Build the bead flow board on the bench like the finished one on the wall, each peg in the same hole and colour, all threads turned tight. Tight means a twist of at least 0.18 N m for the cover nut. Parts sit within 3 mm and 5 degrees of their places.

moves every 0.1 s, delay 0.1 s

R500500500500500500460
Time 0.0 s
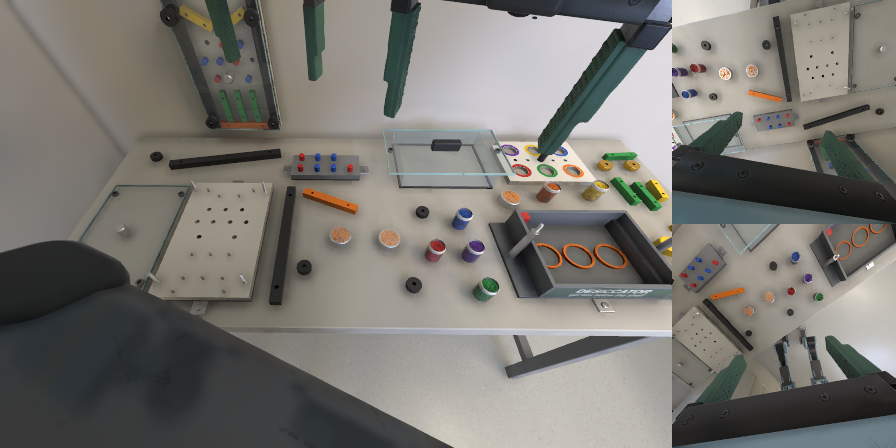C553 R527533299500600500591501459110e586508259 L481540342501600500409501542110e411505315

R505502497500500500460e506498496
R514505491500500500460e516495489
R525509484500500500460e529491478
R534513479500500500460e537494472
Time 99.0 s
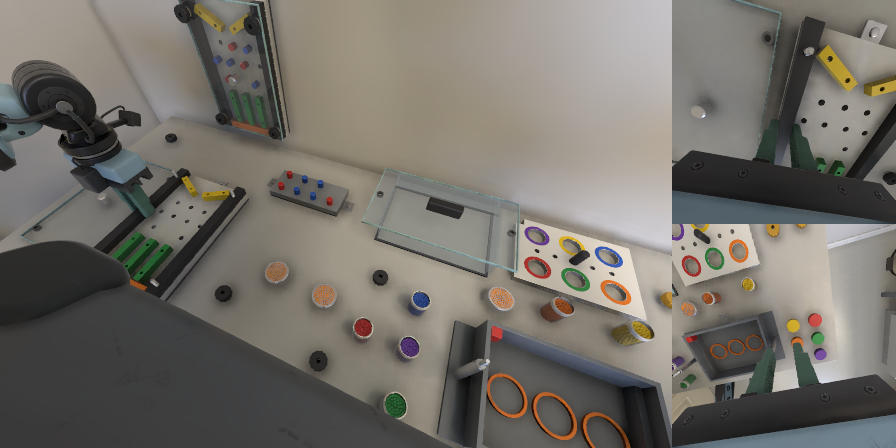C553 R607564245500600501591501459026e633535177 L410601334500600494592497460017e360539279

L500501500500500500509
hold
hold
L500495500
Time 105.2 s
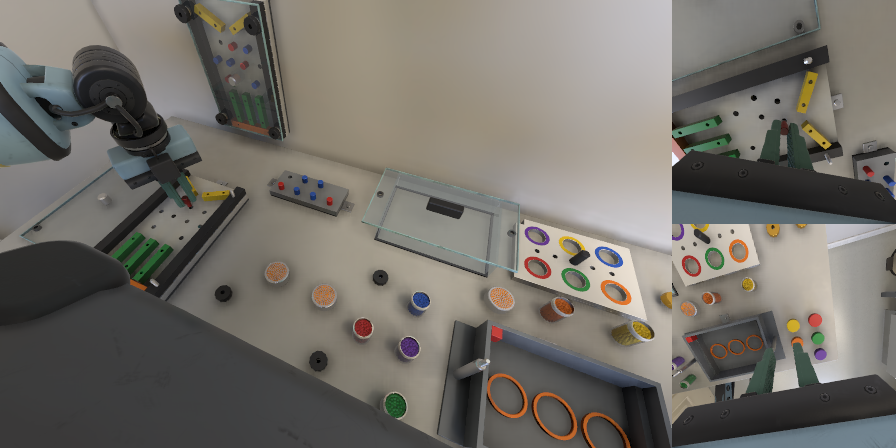C553 R607564245500600501591501459026e633535177 L430598337500600501580499559011e368541292

L500505499
L500505500
L500505500
L500506500
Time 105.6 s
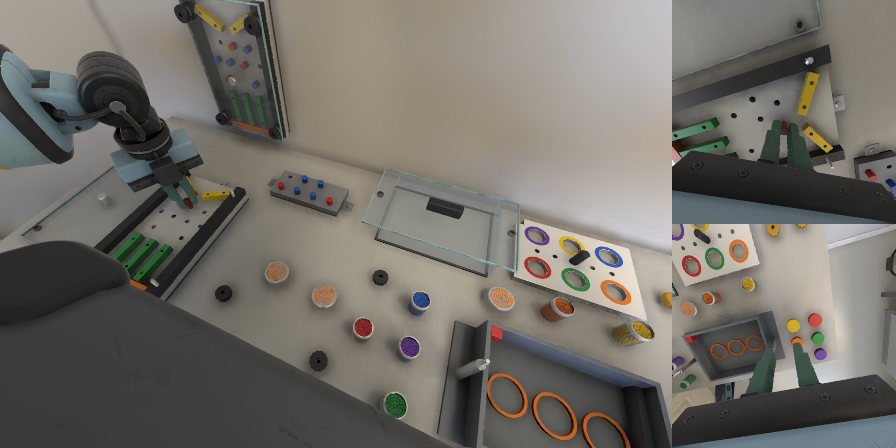C553 R607564245500600501591501459026e633535177 L430599337500600502580499559011e368542292

L500505500
L500504500
hold
hold
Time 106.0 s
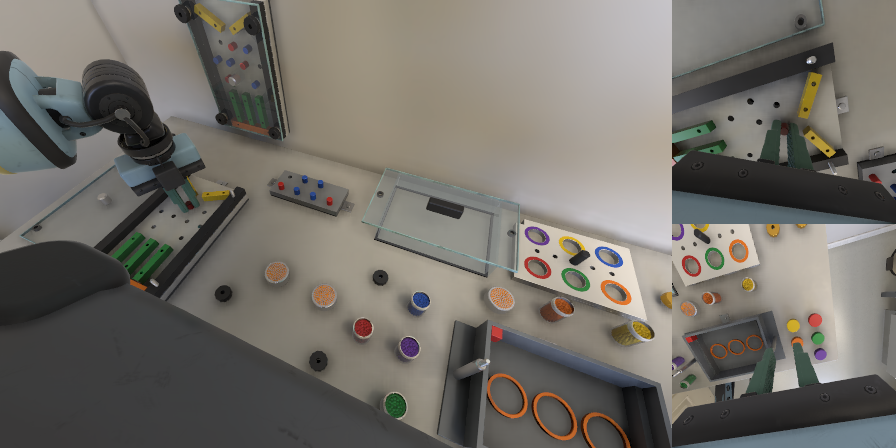C553 R607564245500600501591501459026e633535177 L430601337500600501580499559011e368542292

L500501500500500500510
L500501500500500500509
hold
hold
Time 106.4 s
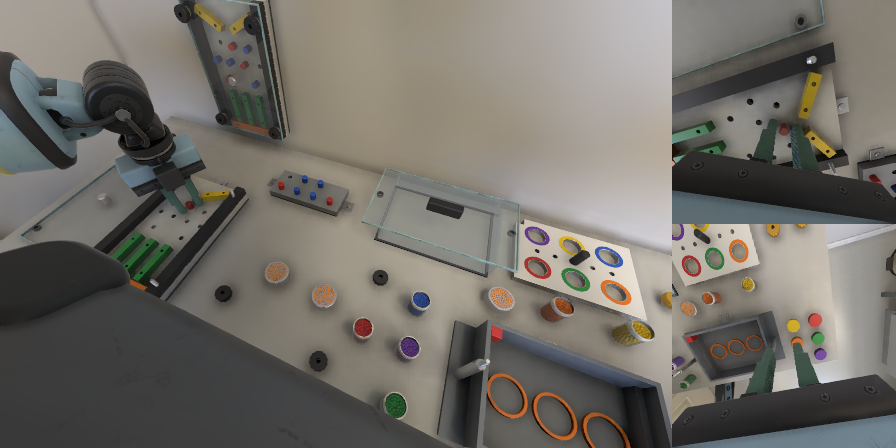C553 R607564245500600501591501459026e633535177 L430602337500600502580499559020e368542292

L500495500
L500486500
L504475502
L512467504e508493512
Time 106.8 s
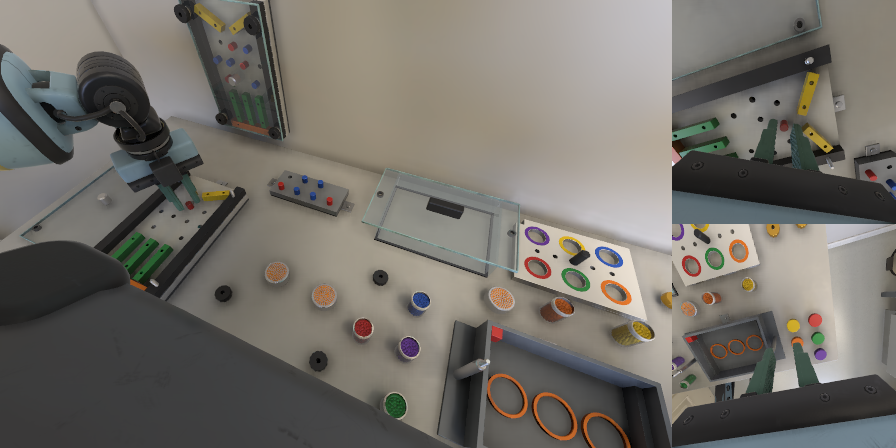C553 R607564245500600501591501459026e633535177 L430598337500600501580499559020e368542292

L525470508e517493522
L538480513
L547491516
L551497518
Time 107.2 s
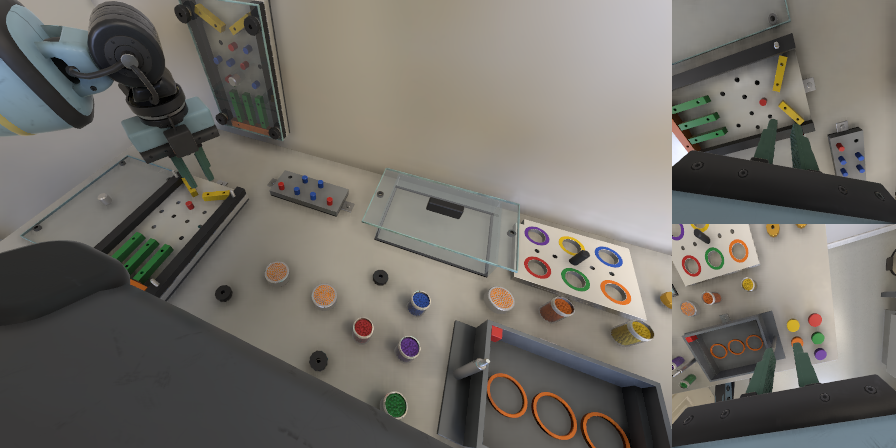C553 R607564245500600501591501459026e633535177 L443587341500600501580499559020e375540300

L551500518
L551500517
L551500516e545497527
L550501516
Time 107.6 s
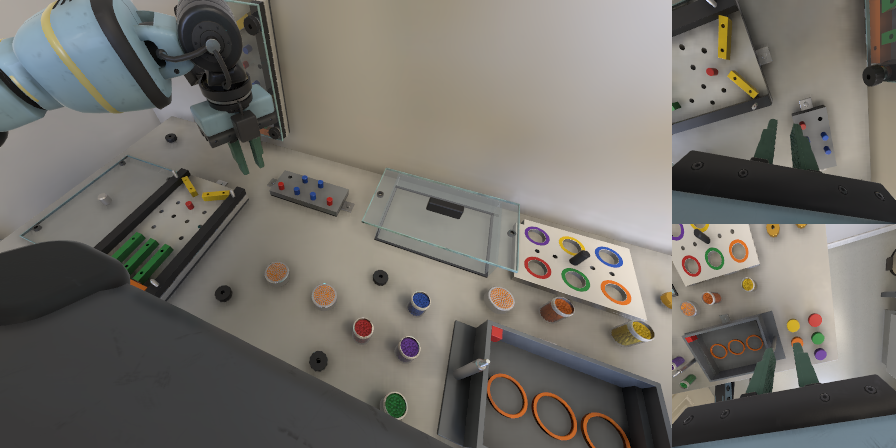C553 R607564245500600501591500459026e633535177 L462587347500600501580499560020e393540315

L545503516
L538508513
L526512509
L512515504
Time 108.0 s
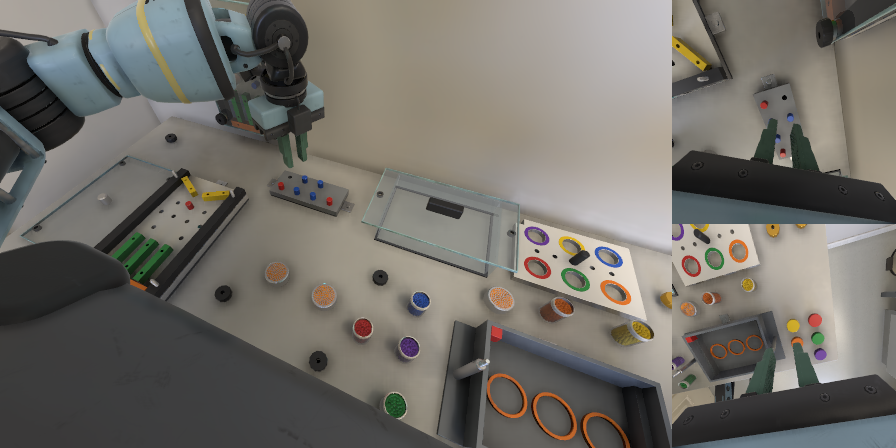C553 R607564245500600501591500459026e633535177 L483589354500600501580500559020e411540323

L502512501
L499506500
hold
hold
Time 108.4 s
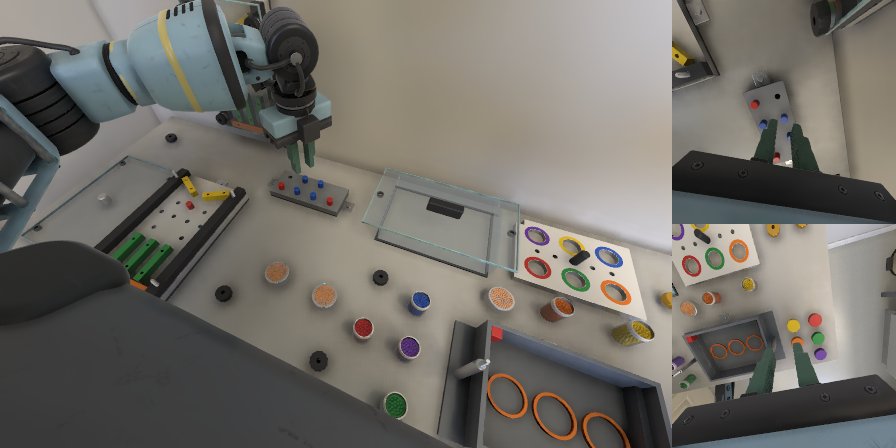C553 R607564245500600501591501459026e633535177 L484593355500600501580499560020e414542324

L500511500500501500500
L500521500
L500523500500501500500
L500517499
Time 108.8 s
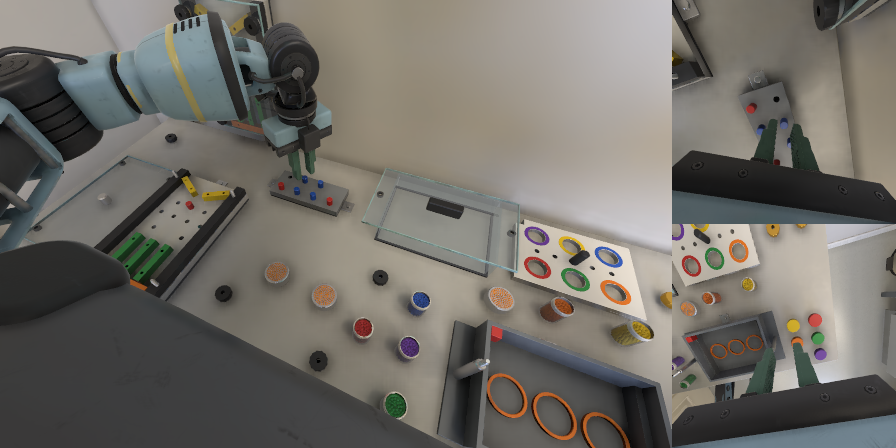C553 R607564245500600501591501459026e633535177 L484599355500600501581499559020e414544323

L500509499
L500503500
hold
hold
L500500500500500500487
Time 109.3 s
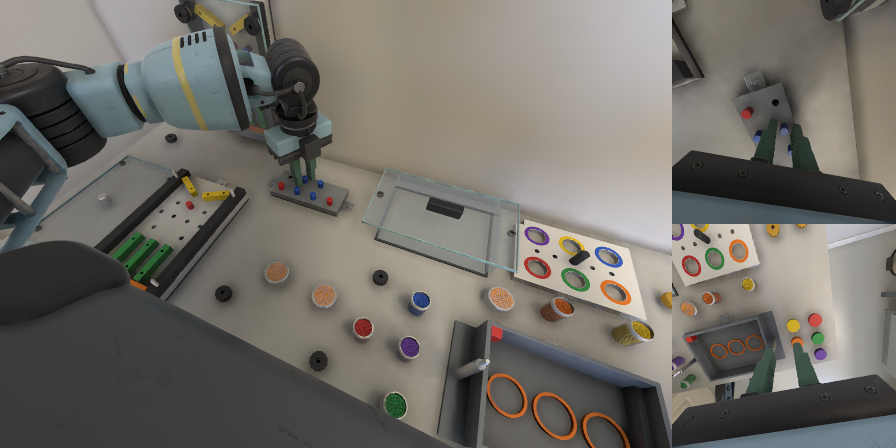C553 R607564245500600501591501459026e633535177 L484602355500600501581499558020e414546323

hold
hold
hold
L500498500
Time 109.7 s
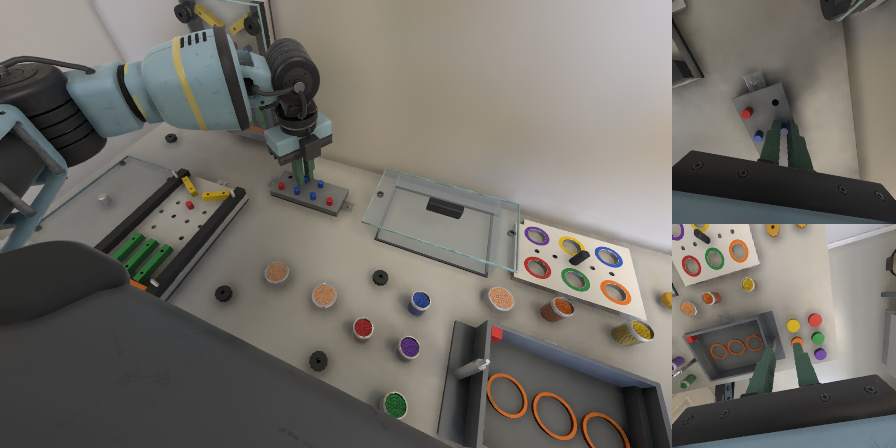C553 R607564245500600501591501459026e633535177 L484602355500600501581499558011e414546323

L500489500
L499478500
L495467498
L489461495e489481497
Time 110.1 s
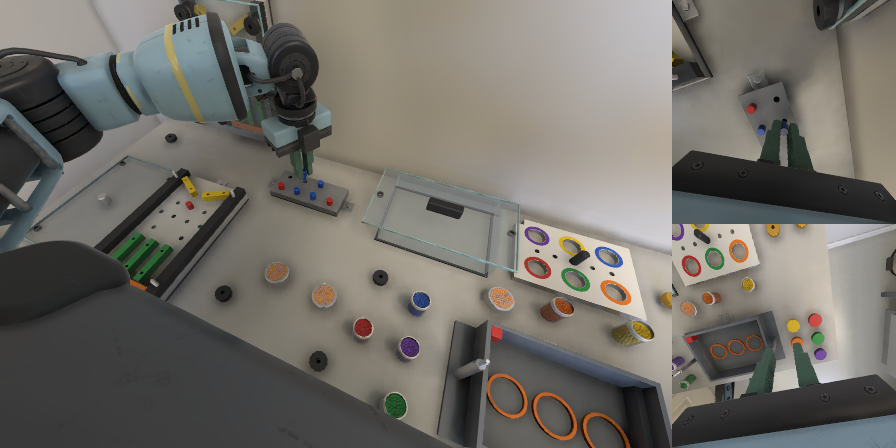C553 R607564245500600501591501459026e633535177 L484596355500600501581499558011e414544323

L473468490e473484491
L457480484e458492484
Re500498499 L449492480e453498479
L448496479
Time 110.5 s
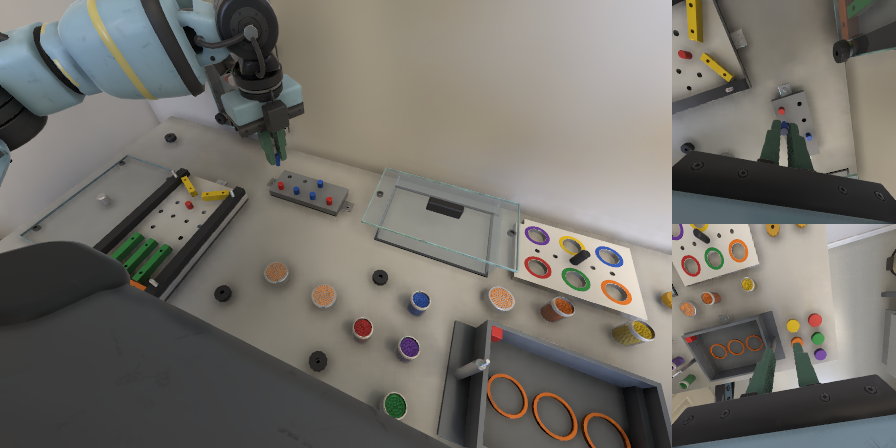C553 R607564245500600501591501459026e633535177 L470584349500600502581499558011e403538320

L448499479499499500500
L447501480
L447501480
L447501480
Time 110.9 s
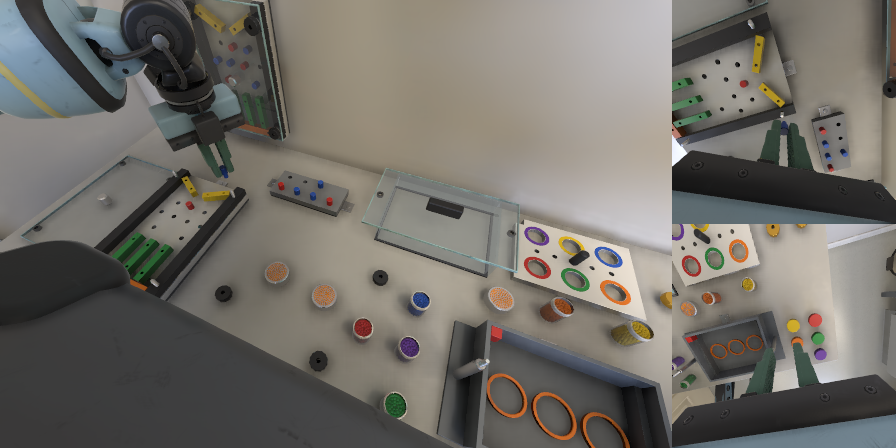C553 R607564245500600501591501459026e633535177 L448584341501600501581499559011e383539307

L448503480
L452508481
L465520486
L480529492500499501500
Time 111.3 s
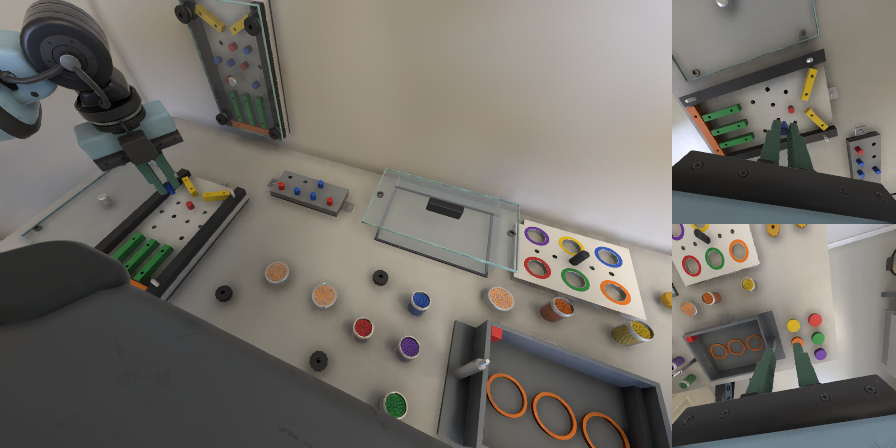C553 R607564245500600501591501459026e633535177 L427586333500600501581499559011e366539289

L492527497
L498520499
L500511500
hold
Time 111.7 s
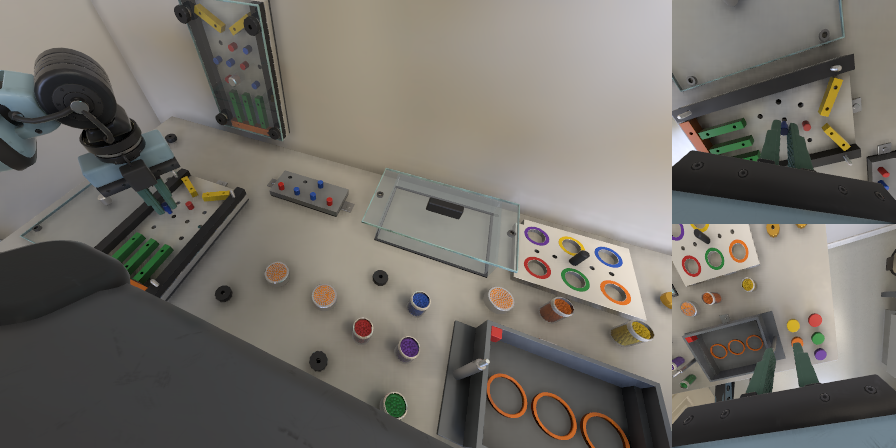C553 R607564245500600501591501459026e633535177 L423596331499600501580500560011e363540284

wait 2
L500501500
L500502500
L500504501
L500504501
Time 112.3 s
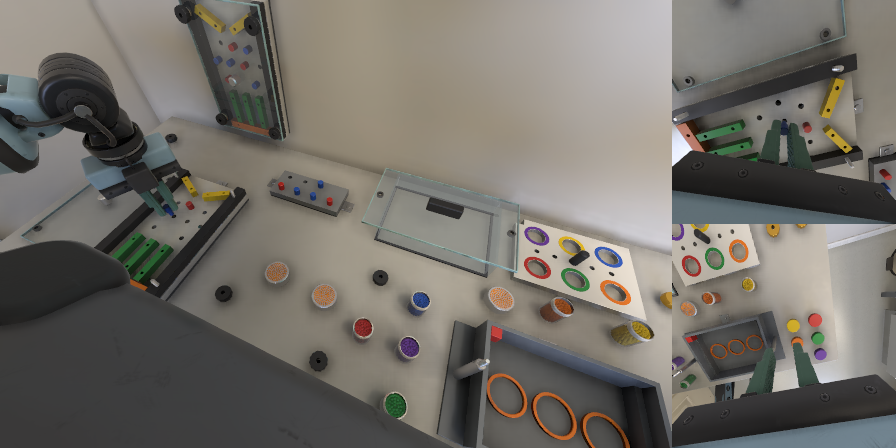C553 R607564245500600501591501459026e633535177 L423597332499600501580500560011e363540284

L500505500
L500505500
L500505500
L500505500
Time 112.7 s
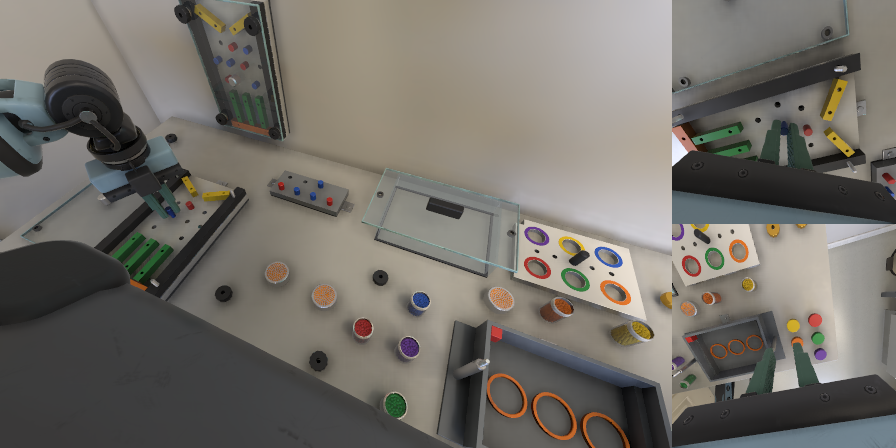C553 R607564245500600501591501459026e633535177 L423599332499600501580500560011e363540284

L500505500
L500504500
L500503500
hold
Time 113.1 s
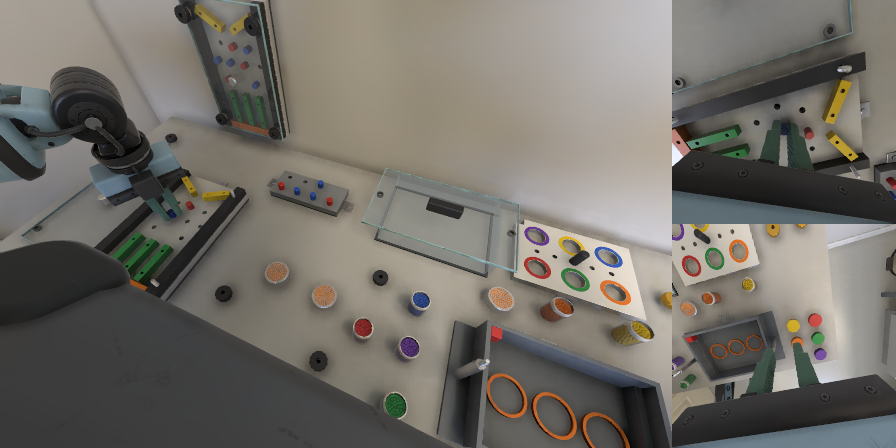C553 R607564245500600501591501459026e633535177 L423601332499600501580500560011e363541284

hold
L500501500500500499510
L500501500500500499509
hold
